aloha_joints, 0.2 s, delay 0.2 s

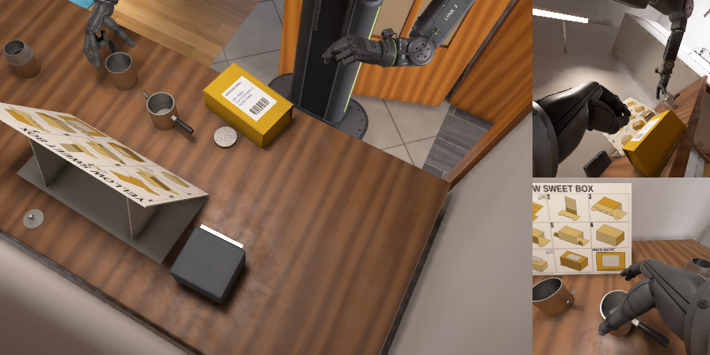R joints -12 76 -27 103 46 -5 73, 439 -357 887, 22 60 -77, 94 -34 0, 81, tips 12 -10 104, 20 89 104, 5 88 105, -8 34 56, -18 33 50. L joints -57 18 1 123 -49 50 52, 204 102 928, 52 -66 -55, -34 43 -84, 0, tips 13 -37 102, 20 -43 105, 5 -41 105, -8 -35 51, -18 -34 46. Torso joints 817. Base. Camera 877 319 1758, -37 -20 -91, -52 85 3
[-0.995, 0.310, 0.016, 2.140, -0.860, 0.874, 0.916, 0.00, 0.013, -0.037, 0.102, 0.020, -0.043, 0.105, 0.005, -0.041, 0.105, -0.008, -0.035, 0.051, -0.018, -0.034, 0.046, -0.209, 1.322, -0.471, 1.790, 0.799, -0.084, 1.282, 1.00, 0.012, -0.010, 0.104, 0.020, 0.089, 0.104, 0.005, 0.088, 0.105, -0.008, 0.034, 0.056, -0.018, 0.033, 0.050, 0.817, 0.000, 0.000, 0.000]

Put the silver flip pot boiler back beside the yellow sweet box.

[-0.996, 0.310, 0.016, 2.140, -0.860, 0.874, 0.916, 0.00, 0.013, -0.037, 0.102, 0.020, -0.042, 0.105, 0.005, -0.041, 0.105, -0.008, -0.035, 0.050, -0.017, -0.034, 0.046, -0.079, 1.247, -0.641, 1.677, 0.805, -0.029, 1.226, 1.00, 0.012, -0.010, 0.104, 0.020, 0.089, 0.105, 0.005, 0.089, 0.105, -0.008, 0.034, 0.056, -0.018, 0.033, 0.050, 0.817, 0.000, 0.000, 0.000]
